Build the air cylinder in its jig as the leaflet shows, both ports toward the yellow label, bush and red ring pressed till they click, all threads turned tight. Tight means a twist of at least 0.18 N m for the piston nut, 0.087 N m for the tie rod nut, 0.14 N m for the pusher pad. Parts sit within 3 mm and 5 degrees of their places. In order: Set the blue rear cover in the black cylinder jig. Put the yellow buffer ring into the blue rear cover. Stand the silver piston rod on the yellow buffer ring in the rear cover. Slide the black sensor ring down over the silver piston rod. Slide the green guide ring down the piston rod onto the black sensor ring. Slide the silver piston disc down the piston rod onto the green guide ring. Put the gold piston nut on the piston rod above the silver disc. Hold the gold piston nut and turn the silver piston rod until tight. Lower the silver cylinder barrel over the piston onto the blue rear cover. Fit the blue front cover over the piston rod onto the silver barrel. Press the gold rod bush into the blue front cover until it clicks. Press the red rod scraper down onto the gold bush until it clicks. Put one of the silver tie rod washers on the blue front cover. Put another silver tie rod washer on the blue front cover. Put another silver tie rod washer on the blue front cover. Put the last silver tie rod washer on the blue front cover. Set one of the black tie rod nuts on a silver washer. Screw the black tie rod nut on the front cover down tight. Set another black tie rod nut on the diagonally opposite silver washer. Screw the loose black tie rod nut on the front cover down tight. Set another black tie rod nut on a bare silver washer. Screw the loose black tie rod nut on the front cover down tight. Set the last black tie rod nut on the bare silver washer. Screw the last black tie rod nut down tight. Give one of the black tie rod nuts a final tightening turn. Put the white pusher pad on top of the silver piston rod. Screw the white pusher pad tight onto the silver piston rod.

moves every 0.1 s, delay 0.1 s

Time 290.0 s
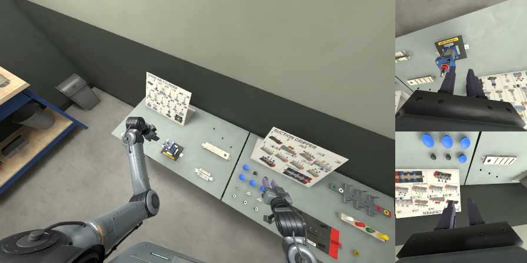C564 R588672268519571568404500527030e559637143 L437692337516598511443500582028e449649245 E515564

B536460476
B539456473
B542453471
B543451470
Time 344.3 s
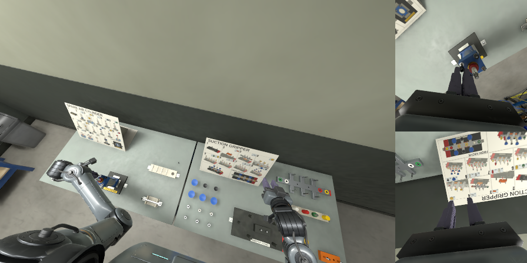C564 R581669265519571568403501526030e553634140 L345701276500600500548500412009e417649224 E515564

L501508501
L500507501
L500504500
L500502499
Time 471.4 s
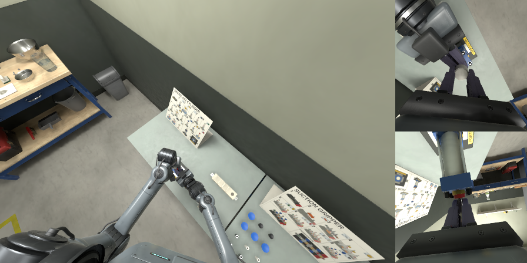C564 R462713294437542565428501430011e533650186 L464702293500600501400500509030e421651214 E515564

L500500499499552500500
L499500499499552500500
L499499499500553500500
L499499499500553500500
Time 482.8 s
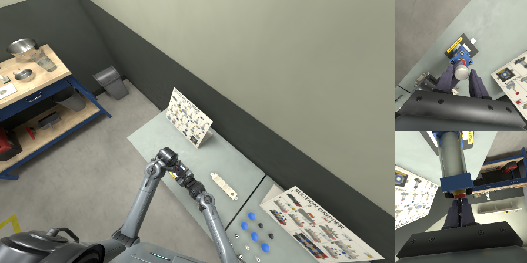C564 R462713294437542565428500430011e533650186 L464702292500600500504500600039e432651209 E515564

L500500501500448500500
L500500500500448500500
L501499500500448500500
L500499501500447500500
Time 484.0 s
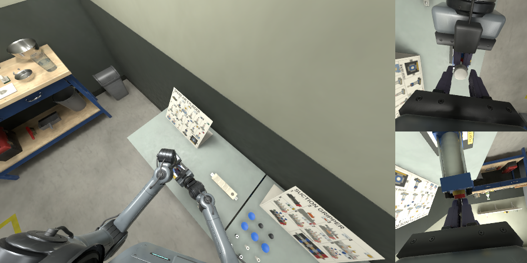C564 R462713294437542565428500430011e533650186 L463702292500600500430500428039e418651217 E515564

L500500500500448500500
L500500500499448500500
L500500501500448500500e493498519
L501500501500448500500
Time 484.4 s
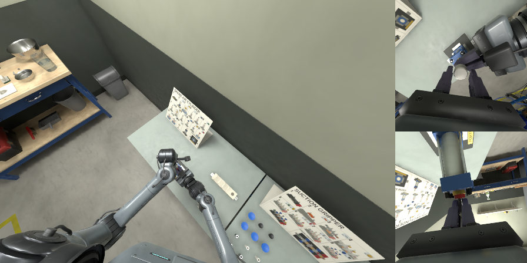C564 R462713294437542565428500430011e533650186 L463702292500600500503500400039e415651222 E515564

L500500500500448500500
L500500500500456500500
L500500500500476500500
hold
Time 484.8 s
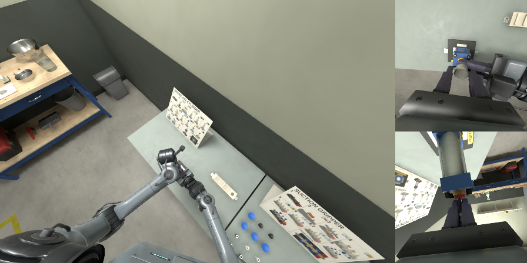C564 R462713294437542565428500430011e533650186 L463702293500600500567500425039e412650229 E515564

hold
L500500501499501500482
hold
L500499500500500500500
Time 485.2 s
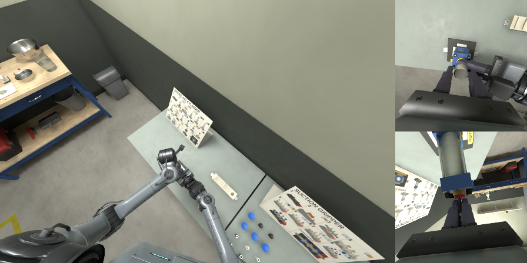C564 R462713294437542565428500430011e533650186 L464702293500600499568499426039e413650230 E515564

hold
hold
hold
hold
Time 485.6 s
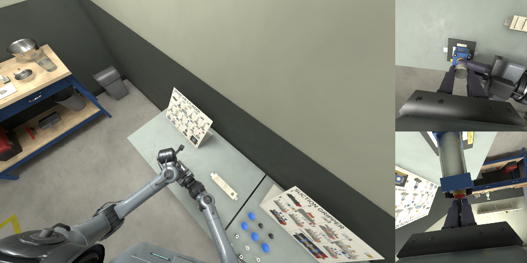C564 R462713294437542565428500430011e533650186 L464702292500600500568500426030e412650230 E515564

hold
L500501500500508500500
L500500500500529500500
L500500500500546500500
L500500500500552500500
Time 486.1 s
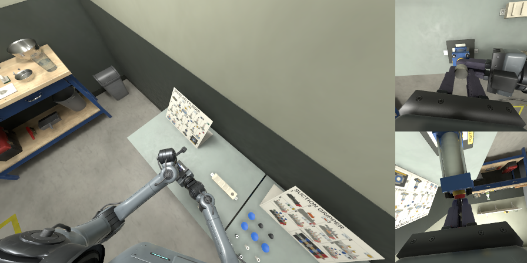C564 R462713294437542565428500430011e533650186 L464702292500600500543500410030e413650228 E515564

L500500500500552500500
L500500500500552500500
L500500500500553500500
L500500500500553500500
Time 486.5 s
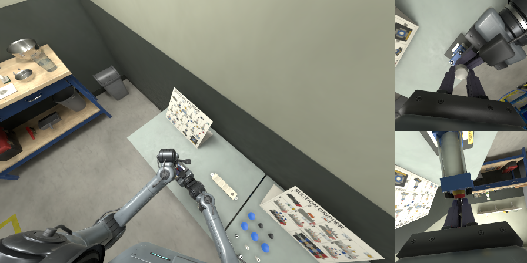C564 R462713294437542565428500430011e533650186 L463702293500600500465500406030e415651222 E515564

L500500500500552500500
L500500499500552500500
L500500499500553500500
L500500499500553500500
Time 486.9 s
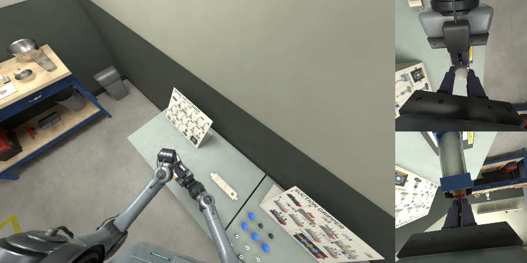C564 R462713294437542565428500430011e533650186 L464702293500600500408500460030e418651217 E515564

L500500500499552500500
L500500500499552500500
L500500499500552500500
L499500499500552500500
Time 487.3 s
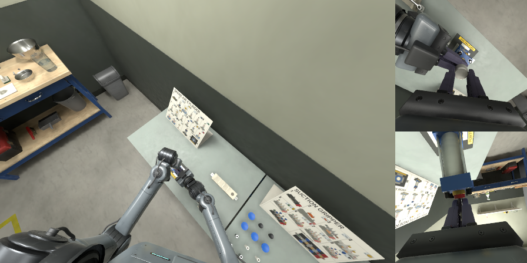C564 R462713294437543565428500430011e533650186 L464702293500600500408500538030e422651213 E515564

L499500499499553500500
L499500500499553500500
L500500500500552500500
L499500500500552500500
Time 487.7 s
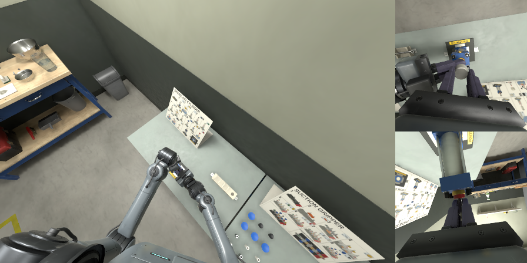C564 R462713294437543565428500430011e533650186 L464702293500600500464500593030e427651210 E515564

L499500500500552500500
L499500500500552501500
L500500500500553501500
L500500500499553500500
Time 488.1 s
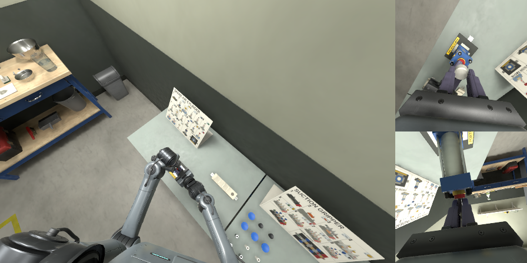C564 R462713294438542566428500431011e533650186 L464702293500600501541499591030e432651209 E515564

L500500500499554500500
L500500500500554500500
L499500500500551500500
L499500500500545500500
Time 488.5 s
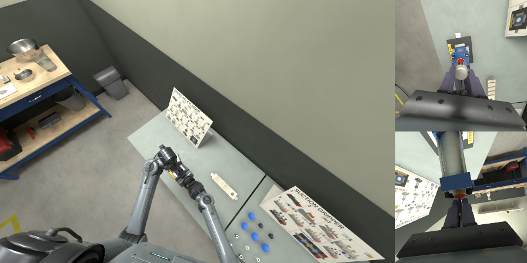C564 R462713294438542566427500431011e533650186 L464702293501600500594499534030e439651210 E515564

L499500500500535501500
L499500500500524501500
L499500500500515500500
L499500500500509500500
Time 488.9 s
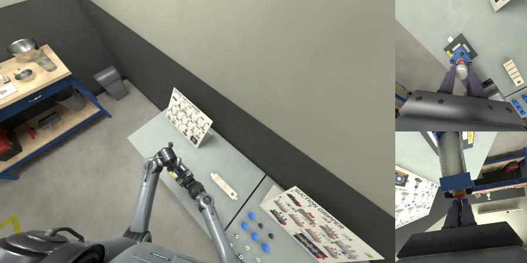C564 R462713294438542566428500431011e533650186 L464702293500600500599500489030e443651211 E515564

L499500500500505500500
hold
hold
R500500500500500500500
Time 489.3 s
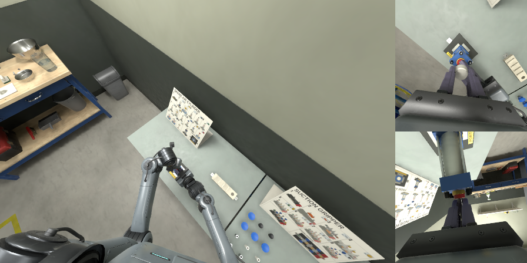C564 R462713294438543565428501431011e533650186 L464702292501600500598500482030e443650211 E515564

hold
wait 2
R500500500500500500519
hold
hold
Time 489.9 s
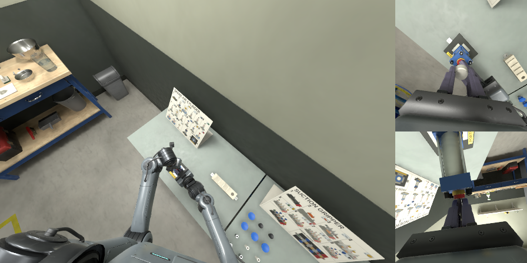C564 R462713294438543566428501431011e533650186 L464702292501600500598499482030e443650211 E515564

hold
hold
hold
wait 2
R500500500
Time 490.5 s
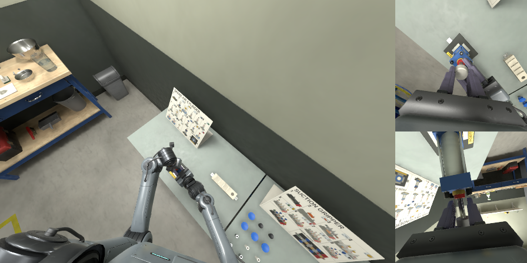C564 R462713294438543566428501431030e533650186 L464703292501600500598499483030e443650211 E515564

hold
R503500497500499501500
R509499492
R516500485
R520500479 L500499500
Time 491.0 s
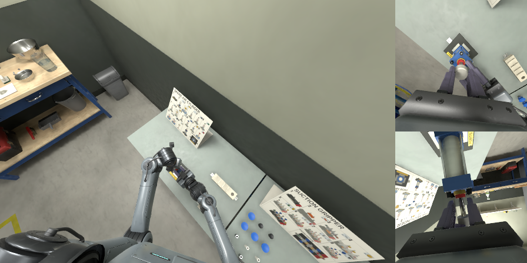C564 R465713292437542565428500430030e534650184 L464703292501600500598499483030e443650211 E515564

R521499478 L500503500
R518497481 L500509500
R516492483 L500512501
R517485482 L500510500
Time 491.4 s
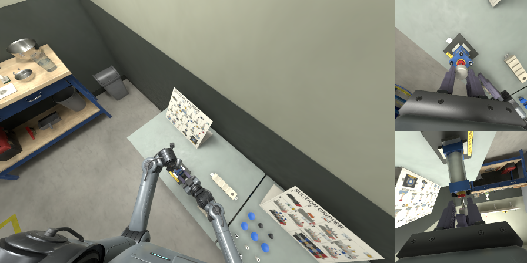C564 R473712283437542565428500430030e540650175 L464705292500600500598500483030e441651212 E515564

R516484484 L500506500
R511488488
R506492494
R502497497
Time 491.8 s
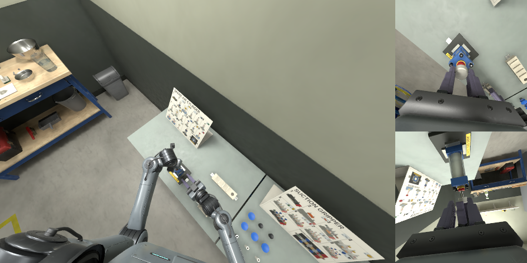C564 R479706277437542565428500430030e545648165 L464707293501600500598499483030e438651213 E515564

hold
R500500500
L500500500
hold
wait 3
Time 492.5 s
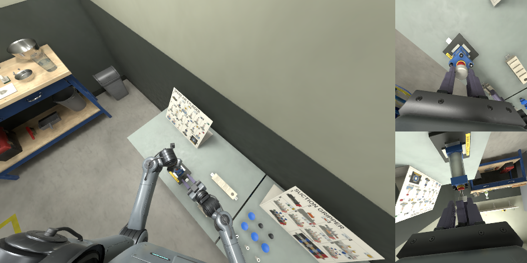C564 R480705276437542565428500430030e546647164 L464707293500600500598500483030e439651213 E515564

L500500500500500500515
hold
hold
hold
hold
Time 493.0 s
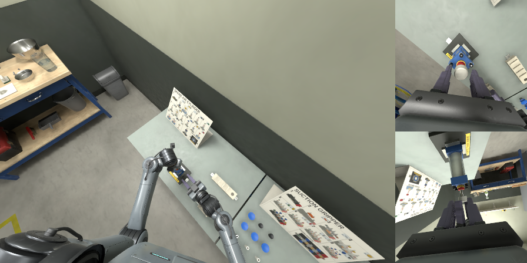C564 R480705276437542565428500430030e546647164 L464707293500600500598500483045e439651213 E515564

hold
L500499500500498500500
L500497499500493500500
L500493499500487500500
L500488500500480500500
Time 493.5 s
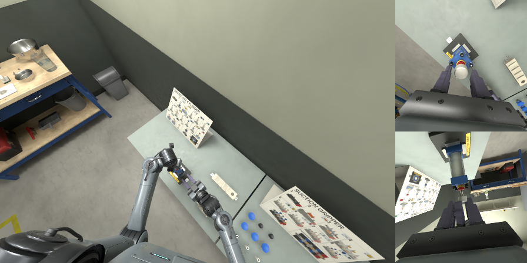C564 R480705276437542565428500430030e546647164 L464706292500600500599500490045e439651212 E515564

L500484501500475500500
L500482500500472500500
L500482499500471501500
L500483500500472501500
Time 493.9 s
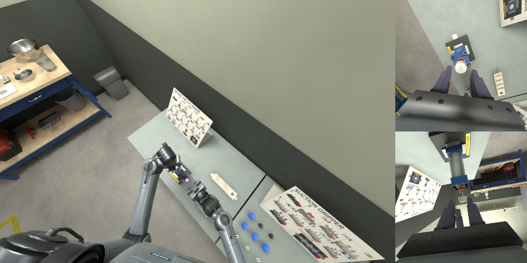C564 R480705276437542565428500430030e546647164 L464699293500600500596499529045e442650210 E515564

L500485500500477500500
L500489500500483500500
L500493500500490500500e498500500
L500497501500496500500e497500500
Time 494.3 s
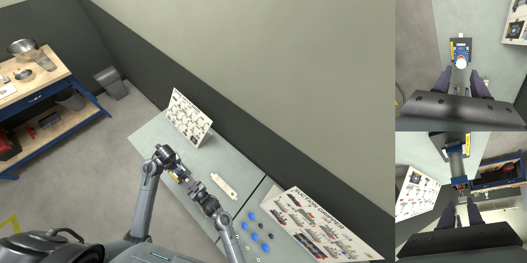C564 R480705276437542565428500430030e546647164 L464693292500600500582500557045e444650208 E515564

Le499500500
hold
hold
R500500500
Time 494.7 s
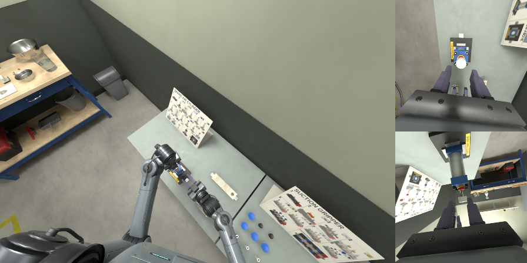C564 R480705276437542565428500430030e546647164 L464693293500600500581500559045e443650209 E515564

hold
hold
hold
hold
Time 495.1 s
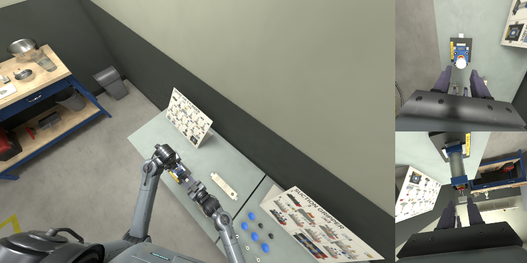C564 R480705276437542565428500430030e546647164 L464693293500600500581500559045e443650209 E515564

done
